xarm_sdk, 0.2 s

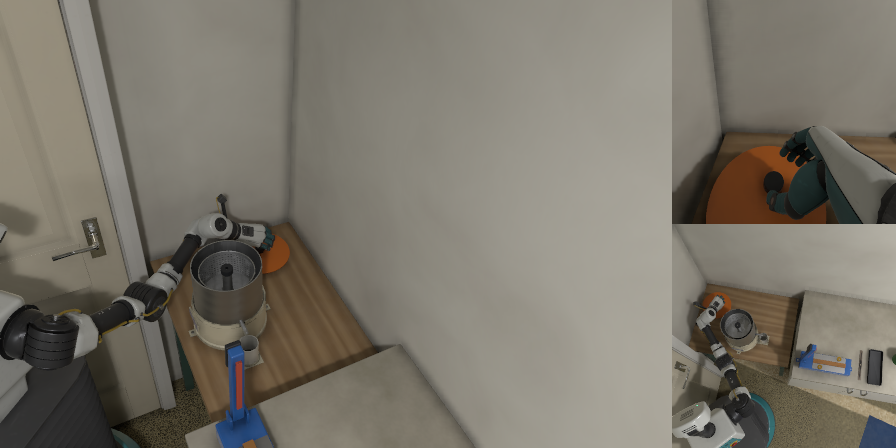R 770 -376 80, 47 2 -88, 32 -93 15, 50, tips 15 14 124, 21 80 125, 4 80 125, -13 79 122, -28 82 109. Base. Camera -490 -912 1390, 73 16 -67, 28 -96 8
arm.set_servo_cartesian([769.9, -376.4, 80.0, 170.1, -26.2, 23.5])
arm.set_gripper_position(447)
arm.move_thumb(14.7, 14.2, 124.2)
arm.move_index(21.1, 79.5, 125.1)
arm.move_middle(3.7, 79.9, 125.4)
arm.move_ring(-12.7, 79.4, 121.7)
arm.move_little(-27.6, 81.9, 109.5)
base.move(0.0, 0.0, 0.0)

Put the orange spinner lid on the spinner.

arm.set_servo_cartesian([772.7, -376.2, 68.2, 169.8, -26.4, 24.2])
arm.set_gripper_position(449)
arm.move_thumb(14.3, 13.6, 124.3)
arm.move_index(21.0, 79.9, 125.5)
arm.move_middle(3.7, 79.8, 125.3)
arm.move_ring(-12.7, 80.0, 121.8)
arm.move_little(-27.4, 82.1, 109.5)
